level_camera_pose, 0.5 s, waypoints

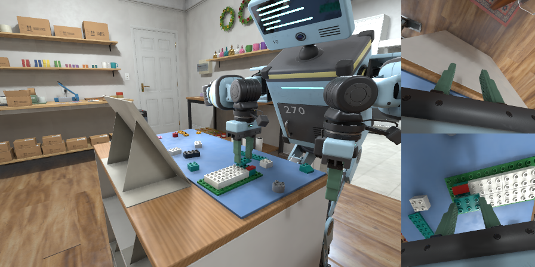R 131 235 611, 0 100 1, -81 0 -59, 41. L 288 236 403, -1 100 0, -63 -1 -78, 45. Base. Camera 304, -1 24 97, 100 2 0
R533559403500600501419500441041 L572559351499600500437499422045 B500500500

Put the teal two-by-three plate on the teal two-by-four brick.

R533560403500600500420500441036
